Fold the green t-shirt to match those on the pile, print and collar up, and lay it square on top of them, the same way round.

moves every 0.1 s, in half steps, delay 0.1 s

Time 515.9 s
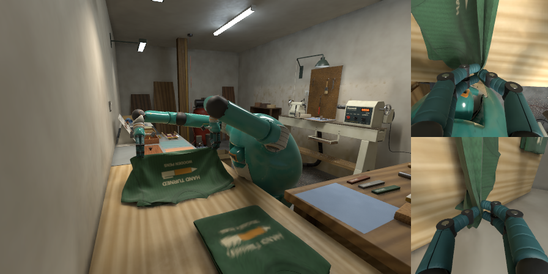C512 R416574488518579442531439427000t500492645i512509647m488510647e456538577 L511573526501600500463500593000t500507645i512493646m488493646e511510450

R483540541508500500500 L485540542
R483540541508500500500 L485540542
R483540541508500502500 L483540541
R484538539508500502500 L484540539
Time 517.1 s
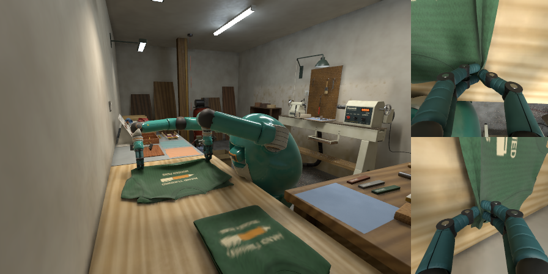C512 R406599513518588455533452419000t500492645i512509646m488510647e456547585 L501598551500600500463500593000t500507645i512493646m488493646e502525476

R488528532504500501500 L488530532
R488526530506500502500 L488526530
R489524528506500502500 L489524528
R489522526504500501500 L489522526
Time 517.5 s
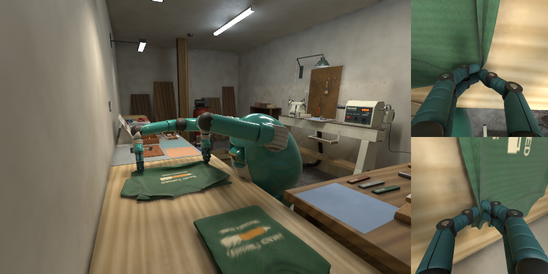C512 R404605520517589458533455417000t500492645i512509646m488510647e456549587 L498604557500600500463500593000t500507645i512493646m488493646e501530483

R490520524504500501500 L489522526
R490520524504500501500 L490520524
R493518521504500501500 L493516521
R497510512 L497510512
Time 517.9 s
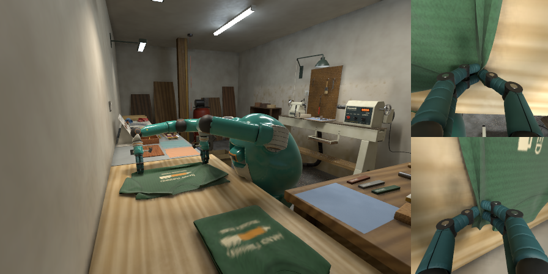C512 R401609525517590460534457416000t500492645i512509646m488510647e456551587 L496609563500600500463500593000t500507645i512493646m488493646e502533489

hold
hold
R498502501
hold
hold
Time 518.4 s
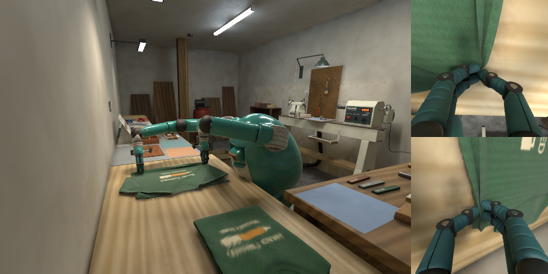C512 R401610526516591461534458416000t500492645i512509646m488510647e456551587 L496609564500600500463500593000t500507645i512493646m488493646e502534491

hold
Rt500524486
Rt500515491i500489494m500487493 Lt500485491i500510494m500511494
Rt500493498i500509499m500507498 Lt500508499i500490500m500490500
Rt500473501i500525501m500520500 Lt500527501i500475501m500475501
Rt500472501i500528501m500528500 Lt500528501m500475501
Rt500474501i500524500m500525500 Lt500528501i500475501m500474501
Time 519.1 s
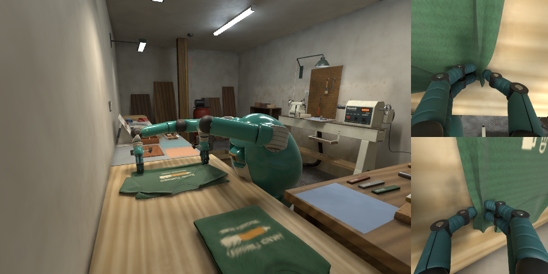C512 R401610526516591461534458416021t500483644i512522647m488519646e456551587 L496610564500600500463500593023t500521645i512480646m488481647e502534491

Rt500474501i500512500m500514500 Lt500513500i500486500m500481499
Rt500475501i500504500 Lm500485499
Rt500475501 Lm500489499
Rt500476501
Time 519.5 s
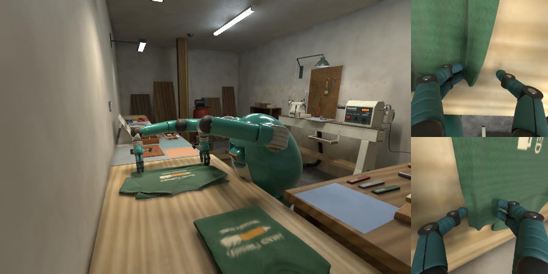C512 R401608525516591461534458416053t500468643i512538647m488538647e456550587 L496610564500600500463500593061t500539646i512463647m488459646e502534491

Rt500477501 Lm500497500
Rt500477501 Lm500499500
R498516508 L496498501m500501500
R497514510t500478501 Lm500503501
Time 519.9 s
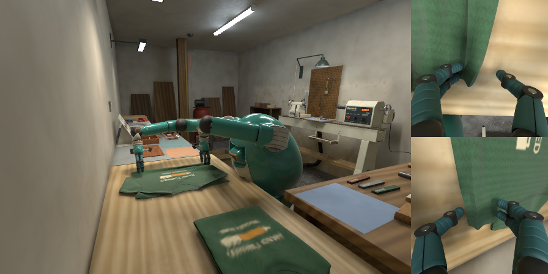C512 R401608525516591461534458416058t500463644i512538647m488538647e456550587 L496610564500600500463500593063t500539646i512462647m488455646e502534491

R497514510t500478501 L498496501m500504501
R497510512 L498492501m500505501
R496504514 L498486499m500504500
R495492517 L498476499m500503500
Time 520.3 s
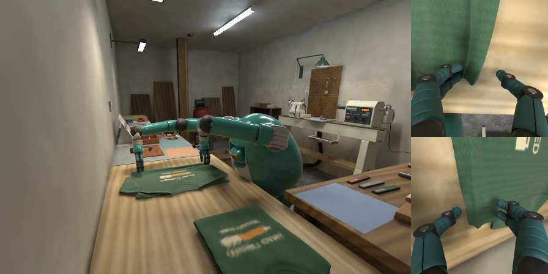C512 R401607526516591461534458416065t500457645i512538647m488538647e456550587 L496608564500600500463500593061t500539646i512462647m488460647e502534491

R495478517t500487500 L498464499
R499470512499496502500t500495500 L501464496500496500500
R507466506499492504500t500512501 L503472488500490500500
R511468507501490504500t500517501e501490513 L505474483500488500500e502474484
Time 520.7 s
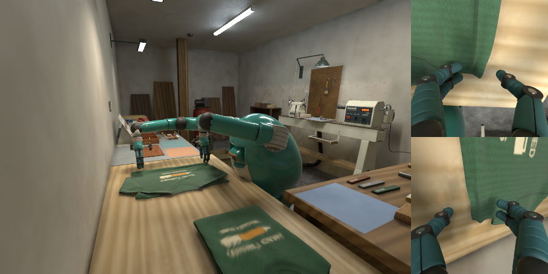C512 R400602529516591462536459416078t500443645i512538647m488538647e456547589 L496601563500600500461500592060t500539646i512462647m488462647e502530489

R511466507502488507500t500515500e500478515 L503472480500486500500
R513464507504486507500t500509500 L504470478500484500500
R516462510504484507500 L504470476500482500500
R518458511504484507500t500502500 L505464474500482500500
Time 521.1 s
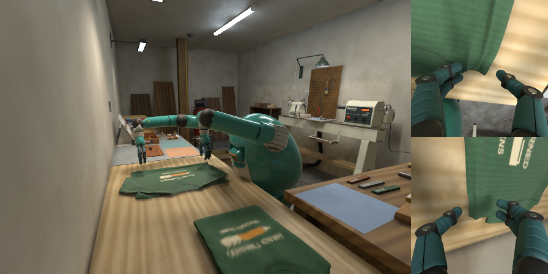C512 R403594531515593465546463419062t500460646i512538647m488538647e456543593 L497595558500600500451499587060t500539646i512462647m488462647e503526485

R522462510504482507500 L505464472499482498500
R532470511504478507500 L504466468501478498500
R543480509504474507500 L504474462500476500500
R551484511504472507500 L506478454500474500500
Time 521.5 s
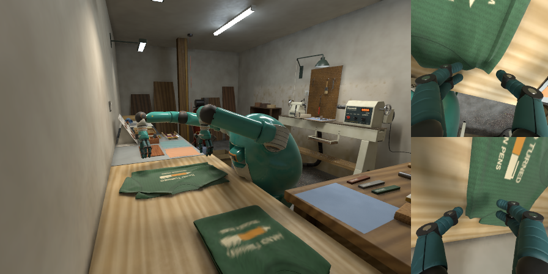C512 R409587533513595470559468426060t500461646i512538647m488538647e458538598 L498588552500600501438499579060t500539646i512462647m488462647e504520479

R555484512504470507500 L505482448498472499500
R557484513505470505500 L506484446498470499500
R557484513505470505500 L506484444501468498500e514474446
R559484513505468505500 L506484444501468498500e516476448
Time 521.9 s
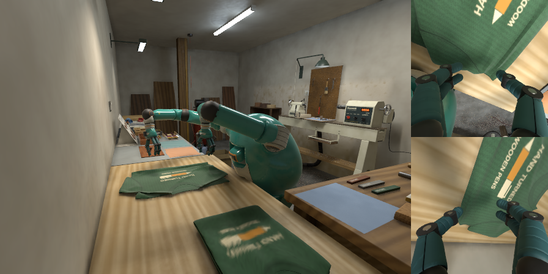C512 R421584536514596477576475440060t500461646i512538647m488538647e461535606 L499584541500600500423500564060t500539646i512462647m488462647e505516468

R559484511504468507500 L504484443500468500500
R559484511502468507500 L504484443500468500500
R559484513503468505500 L504484443500468500500
R559484513505468505500 L507484442498468499500
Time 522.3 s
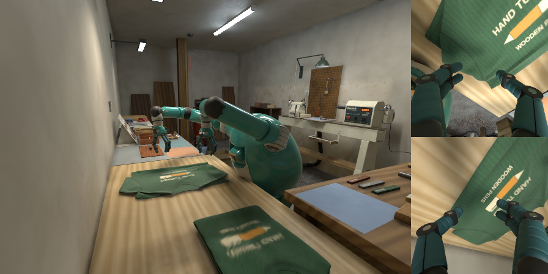C512 R434580539513598482589481460060t500461646i512538647m488538647e464532612 L500580528499600501410499543060t500539646i512462647m488462647e509511456

R559484513504470507500 L507482442499470498500
R559484513504470507500 L504482443501470498500
R559484513505468505500 L506484446500468500500
R557484513505468505500e513482514 L506484446498468499500
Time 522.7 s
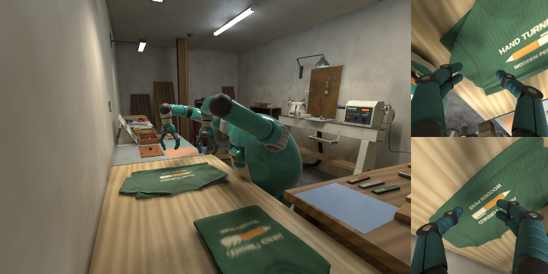C512 R446577542510599488597487481060t500461646i512538647m488538647e467530618 L501577516500600501402500521060t500539646i512462647m488462647e514508444

R557484511505470505500 L506484446498470499500
R555486512505472505500 L505486448500472500500
R553486512505472505500 L505486450500472500500
R549486511505474505500 L504486452501472498500e535490462
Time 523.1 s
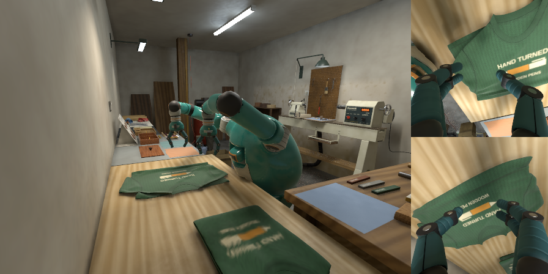C512 R458573545507600494600493502060t500461646i512538647m488538647e470527621 L503573505499600500400499499060t500539646i512462647m488462647e521506434

R549486511505474505500 L504486452501474498500e536490464
R547486510503476505500 L503486455500476500500
R543488509503478505500 L505488458498478499500
R539490508503478505500 L504490462498478499500
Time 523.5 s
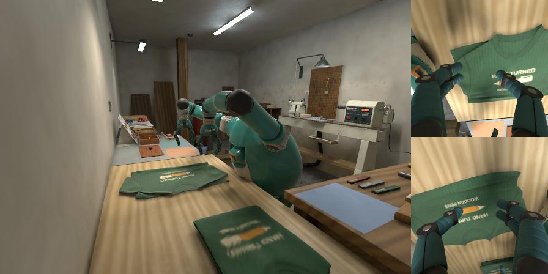C512 R469570547503600498598497521060t500461646i512538647m488538647e471524622 L503570495500600501402500479060t500539646i512462647m488462647e529505425

R537490508503480503500 L503490466500480500500
R533490507503482503500 L502490468500482500500
R530492506501484502500 L503492472500484500500
R517496505501490502500 L503494482
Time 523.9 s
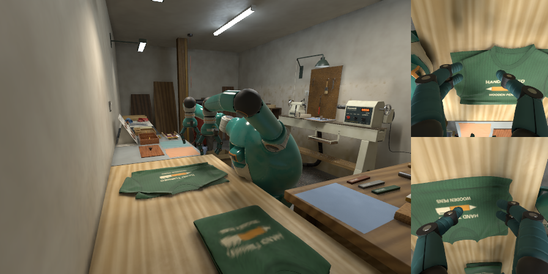C512 R476568549500600500594500535060t500461646i512538647m488538647e472523623 L504568487500600500406500465060t500539646i512462647m488462647e535504419

hold
R500500500 L500500500498500499500
hold
hold
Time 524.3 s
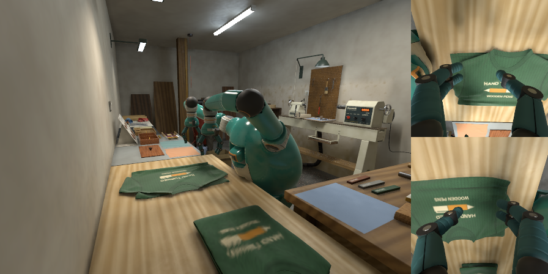C512 R478568549499600501593500538060t500461646i512538647m488538647e473522623 L505568486500600500407500463060t500539646i512462647m488462647e537504418

R502510501 L499510504
R503524503 L498524508
R502536507 L497536510
R502542507 L499542512
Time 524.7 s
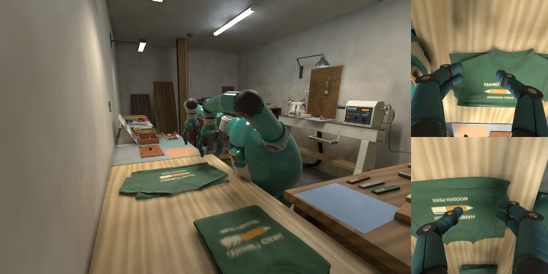C512 R478571550499600501593500537060t500461646i512538647m488538647e472523623 L504571487500600500407500463060t500539646i512462647m488462647e535505419

R502546507 L498546514
R502550507 L498550514e479512511
R502554509 L498554516
R504556509e503514511 L498554516
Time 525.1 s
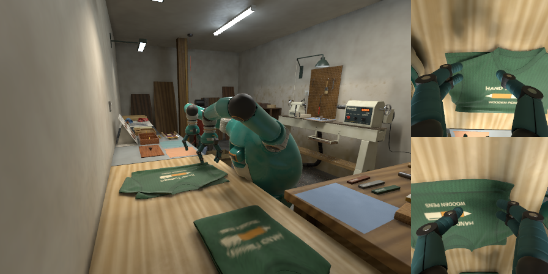C512 R479582551500600501593500537060t500461646i512538647m488538647e473526625 L504581490500600500407500463060t500539646i512462647m488462647e530508421

R504556509e504510509 L498556516
R504556509 L500558516
R504554509 L500556516
R502552509 L498552516
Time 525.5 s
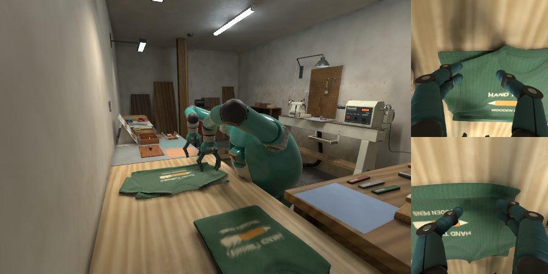C512 R479594553500600501593500537060t500461646i512538647m488538647e473530627 L504594493500600500407500463060t500539646i512462647m488462647e524513424

R502548507 L498548514
R502544507e495542505 L498544514
R502538507e494570509 L499538510e486512507
R503532505e496580507 L497532510e487512511
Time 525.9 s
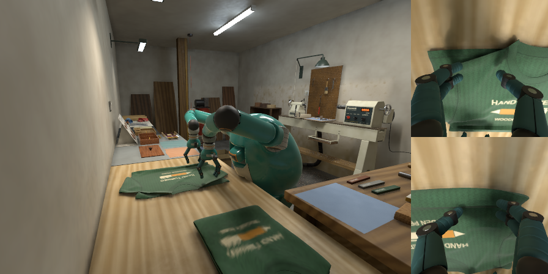C512 R480604555500600501593500537060t500461646i512538647m488538647e472536628 L503604496500600500407500463060t500539646i512462647m488462647e518519427

R501522504e498560506 L498522506e488514507
R499510502e501526502 L499508504
hold
hold
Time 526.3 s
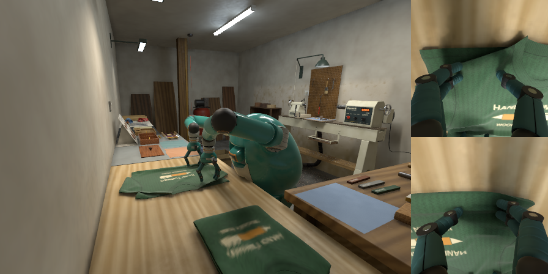C512 R480608555500600500593500537060t500461646i512538647m488538647e472548630 L503608497500600500407500463060t500539646i512462647m488462647e516521429

hold
R500504500 L500504500
R500510500 L500510500
R500516500 L499516502
R500518500 L499518502
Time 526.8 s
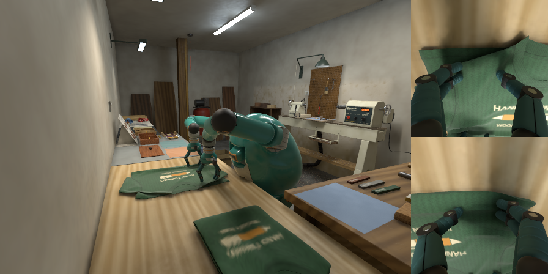C512 R480609555500600500593500537060t500461646i512538647m488538647e472548630 L503609497500600500407500463060t500539646i512462647m488462647e516522429

R500516500 L500516500
R500512500 L500512500
R500508500
R500506500 L498508499t500499500
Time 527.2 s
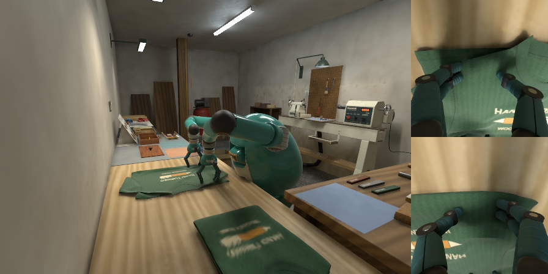C512 R480610555500600500593500537061t500461646i512538646m488538646e472549630 L503611498500600500407500463060t500540646i512463646m488462646e515523430

Rt500500499
L500506500
L500504500m500500501
R498504499t500501500
Lt500499500
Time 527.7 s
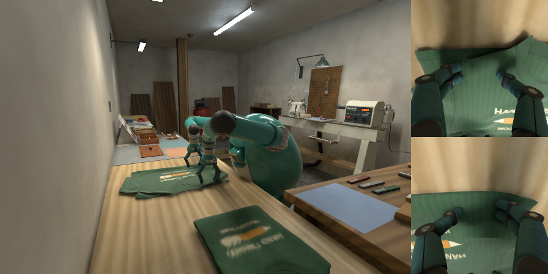C512 R480610555500600500593500537061t500460645i512538646m488538646e472549630 L503611498500600500407500463060t500539645i512462646m488462646e515523430

Li500499500
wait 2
Rt500505500i500495500m500495500 Lt500495500i500505500m500505500
R500506500 L500506500
Lt500495500
Rt500505500i500495500m500495500 Lt500495500i500505500m500505500
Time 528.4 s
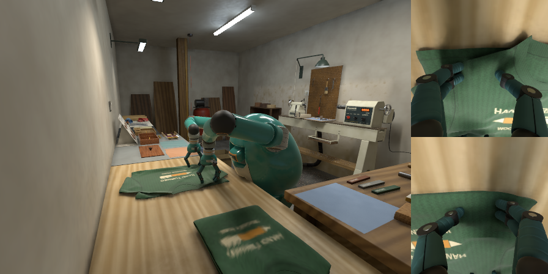C512 R480610555500600500593500537055t500464645i512536647m488536646e472549630 L503611498500600500407500463055t500536646i512465646m488464646e515523430

Ri500495500m500495500 Lt500495500i500505500m500505500
Rt500505500i500495500 Lt500495500i500505500
Rt500505500i500495500m500495500 Lt500495500i500505500m500505500
Ri500495500m500495500 Lt500495500i500505500
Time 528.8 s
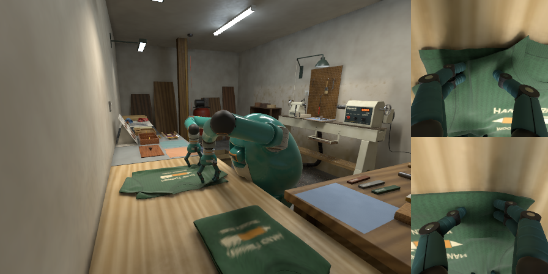C512 R480610555500600500593500537049t500468645i512533646m488534646e472549630 L503611498500600500407500463048t500533646i512468646m488467646e515523430

Rt500505500i500495500 Lt500494500i500505500m500505500
Rt500505500i500495500m500495500 Li500505500
Ri500495500 Lt500494499i500505500m500504500
Rt500505500i500495500m500496500 Lt500494499i500505500m500504500
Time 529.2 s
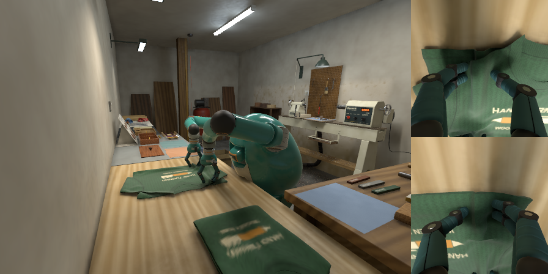C512 R480610555500600500593500537040t500472645i512529646m488530646e472549630 L503611498500600500407500463039t500528646i512473646m488471646e515523430

Rt500505500i500495500m500496500 Li500505500m500504500
Rt500505500i500495500m500496500 Lt500495500i500505500m500504500
Rt500505500m500496500 L499508498t500496500i500505500m500504500
Rt500505500i500496500m500496500 Lt500496500i500505500m500504500
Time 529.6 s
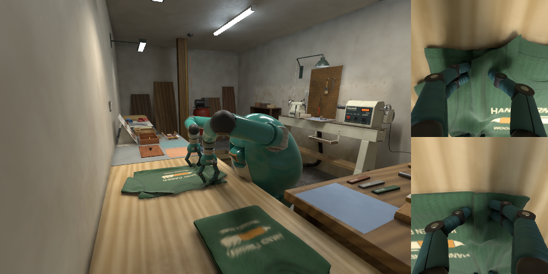C512 R480610555500600500593500537032t500476646i512524646m488527646e472549630 L503611498500600500407500463031t500523645i512477646m488474646e515523430

Rt500505500i500496500m500496500 L501506498t500495500i500505500
Rt500505500i500496500m500496500 Lm500504501
R499506502t500505500i500496501m500496501 Lt500495500i500505500
Rt500506500i500496501m500496501 Lt500495500i500505500m500504501
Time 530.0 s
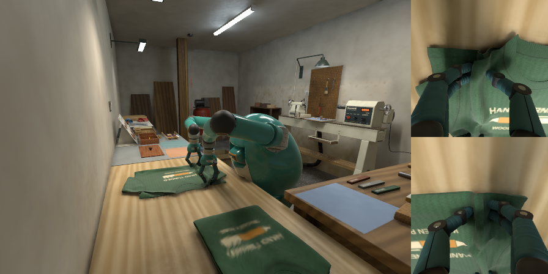C512 R480610555500600500593500537025t500480646i512521646m488524646e472549630 L503611498500600500407500463023t500520645i512481646m488478646e515523430

Ri500495500m500496500 Lt500495500m500505500
Rt500506500i500494500m500494500 L499506498t500495500i500505500m500505500
R498506501t500506500i500494500m500494500 Lt500495500i500505500m500505500
Rt500506500i500494500 Lt500494500i500505500m500505500
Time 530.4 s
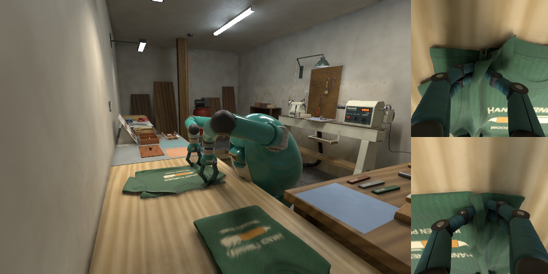C512 R480610555500600500593500537017t500485646i512517647m488520647e472549630 L503611498500600500407500463015t500516646i512485647m488482646e515523430

Rt500507500i500494500m500494500 Lt500494500i500505500m500505500
Rt500502499i500493499m500494499 Lt500499499i500505500m500505500
Ri500493499m500494499 Li500506500m500505500
Ri500492499m500494500 Lt500500499i500506499m500505500
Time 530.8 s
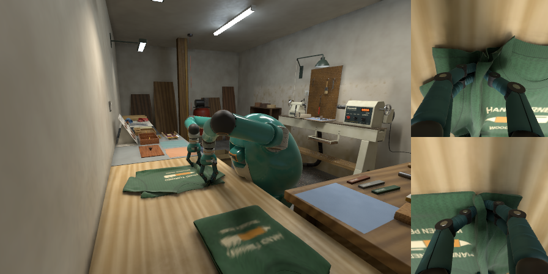C512 R480610555499600500593501537010t500488647i512514648m488516647e472549630 L503610498500600500407500463009t500514646i512489647m488485647e515523430

R500506500i500498499m500494500 Li500507500m500506500
Rm500494500 Lt500499500m500506500
Rt500502499i500499499m500493499 L499506498i500507500m500506500
Ri500497499m500497499 Li500502499m500507500
Rt500510496i500491497m500491496 Lm500507499
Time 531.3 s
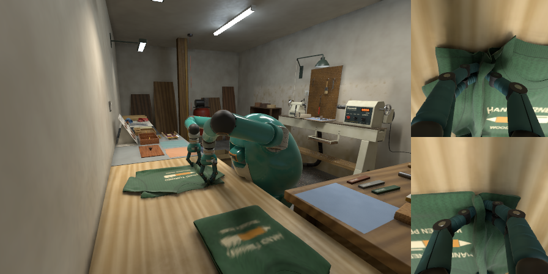C512 R480610555500600500593500537009t500486646i512513647m488512648e472549630 L503610498500600500407500463007t500516646i512493648m488490647e515523430

Rt500520491i500484493m500485493 L499506498t500494498i500506498m500505498
Rt500526486i500479490m500479490 Lt500484493i500514494m500511494
Lt500476488i500521490m500518491
R499506502 Lt500473485i500523488m500520489
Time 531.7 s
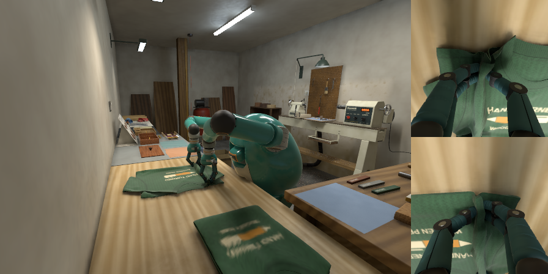C512 R480610555500600500593500537005t500489645i512511647m488511647e472549630 L503610498500600500407500463005t500515646i512494648m488492647e515523430

Lt500474486i500522488
L499506498
Lm500519490
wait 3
R499508502 L501508498
hold
R499506502 L499506498
hold
hold
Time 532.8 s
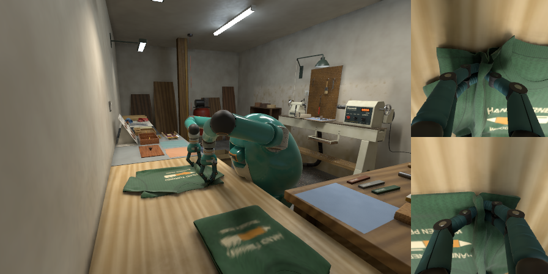C512 R480610555500600500593500537005t500489645i512511646m488511647e472549630 L503611498500600500407500463003t500514645i512495647m488493646e515523430

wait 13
R498496501 L499494498
R498482501 L497482497
R496470499 L497470497
R497462497 L495462497502498501500
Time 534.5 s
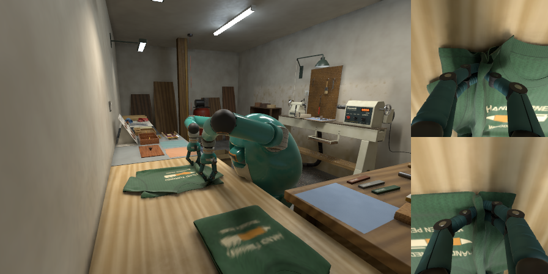C512 R480608555500600500593500537005t500489645i512511646m488511647e472548630 L503608497500600500407500463003t500514645i512495647m488493646e516522429

R493460494 L491458494499498502500
R488458491499500502500 L488458491499500504500
R485456488498500506500 L485456488498500506500
R483454485496500507500 L484454483497500505500
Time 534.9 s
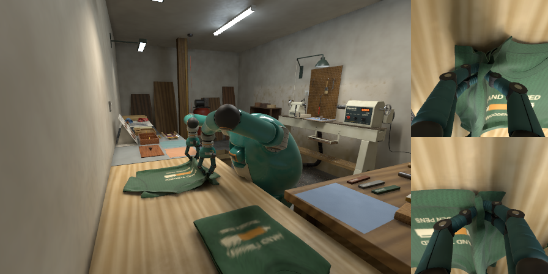C512 R478599554498600500593502537004t500489645i512510646m488511647e471545629 L501599496498600500407498463003t500514645i512495647m488493646e519518427

R481454485496500507500 L483452485496500507500
R481454485498500508500 L481452485496500507500
R482454483498500508500 L481452485496500507500e522470493
R482454483496500507500 L484454483496500507500e522472495
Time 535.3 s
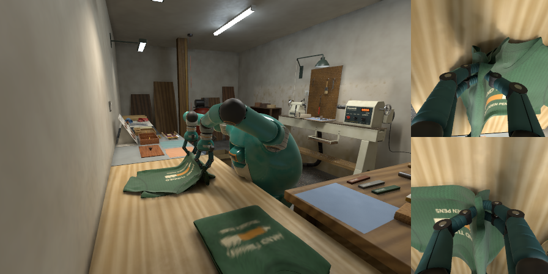C512 R474588550492600498592508537004t500489645i512510646m488511646e470542626 L497589493493600497408492463003t500514645i512495647m488493646e523513425

R483456485496500507500 L483456485498500508500e523476492
R485458486498500508500 L483458485498500508500
R487462488498500506500 L485460486497500505500
R487466488498500506500 L487464488497500505500
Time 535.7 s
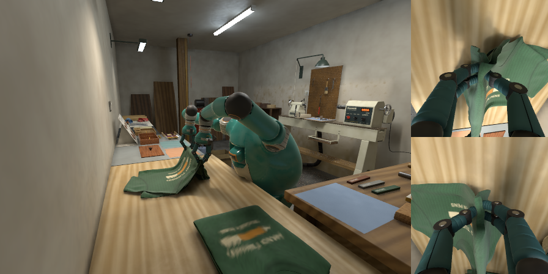C512 R470579547487599495592513537004t500489645i512510646m488511646e468539623 L493579489487599495408487463003t500514645i512495647m488493646e528507424

R488470491498500506500 L488468491498500506500
R490474491 L492476492499500504500
L495486495
R499496498498500501500
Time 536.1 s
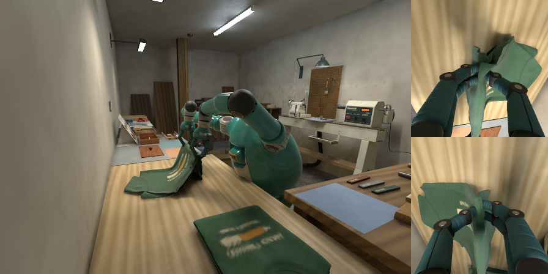C512 R468573545485599495591516537004t500489645i512510646m488511646e467537620 L491573487485599494409484463003t500514645i512495647m488493646e530505423

L500500500499500502500
hold
L500500500
hold
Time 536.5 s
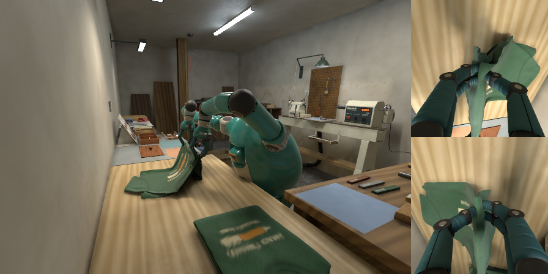C512 R468573545484599494591517537004t500489645i512510646m488511646e467537620 L490573487484599494409483463003t500514645i512495647m488493646e531505423

hold
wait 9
R497486495499500504500 L497486495499500504500
R496472491498502506500 L496472491497500505500
R497464489496502507500e500478492 L495464486496500509500
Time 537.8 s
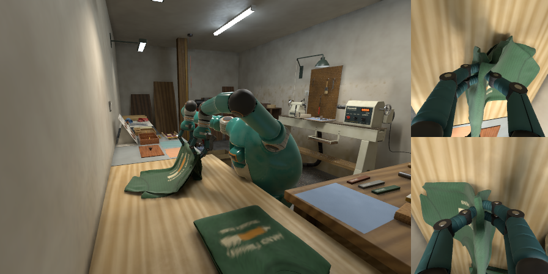C512 R467572545483598493591518537004t500489645i512510646m488511646e467536620 L490572487483598494409482463003t500514645i512495647m488493646e531504423

R495464488496500509500e504470493 L495462486497500510500
R495460486495500511500e505464495 L495458486497500512500
R495458486495500511500e504468493 L494458484495500511500
R494452484495502511500e503466488 L492452483495502511500
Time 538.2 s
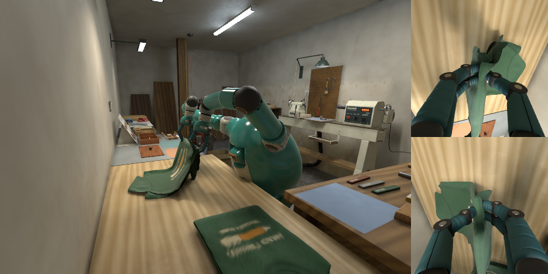C512 R466564542477597491590525536004t500489645i512510646m488510646e467531618 L489564484477597491410475464003t500515645i512495647m488494646e535502421

R494452484495502511500e504466486 L492452483495502511500
R494448482495500513500e503468488 L492448481495500513500
R494446482495500513500e505464487 L492446481494500515500
R492446481495500513500e509462490 L492446481494500515500
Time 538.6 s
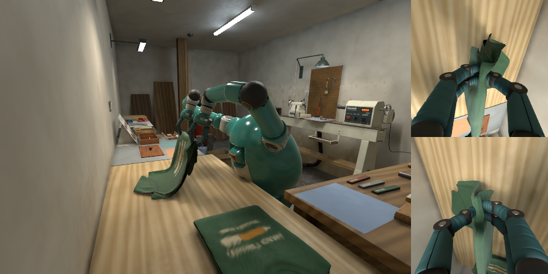C512 R465553538468594487588534534004t500489645i512510646m488510646e468523615 L487553480468594488413466466003t500515646i512495647m488494646e540498420

R492442481492502514500e507466487 L491442479494502515500m500518491e515500491
R492438481492502514500e509462488 L491438479494502515500e513502491
R493438480494500517500e512460487 L490438477494500515500
R493438480494500517500m500481491e512462485 L492438477494500517500
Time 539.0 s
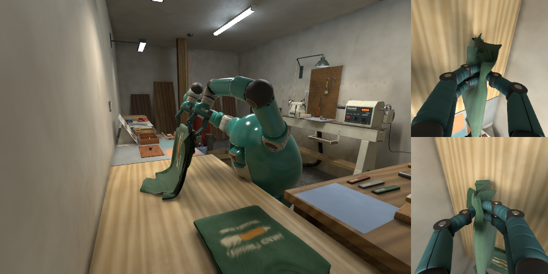C512 R463541534459590483584544531004t500489645i512510646m488510646e469515612 L485541476458589485416455468003t500515646i512495647m488494646e544497419

R493436480492502516500e514462485 L492436477494500517500
R491434479492502516500e513464483 L490434477492502516500
R492432477492500516500e509470480 L490432477492502516500i500521489
R492434475492500516500e507472473 L490434475494500517500
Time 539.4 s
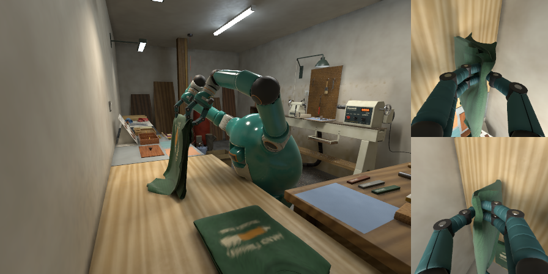C512 R461527530448583479578556528004t500488645i512510646m488510646e472507609 L482526471447583481422444471003t500515646i512495647m488494645e549494418

R496434474491502518500 L493434471493502519500e509506490
R506434470491504518500 L498436467493504519500
R513436466492504516500 L504438462495504517500
R516436461492504516500 L509436459495504519500
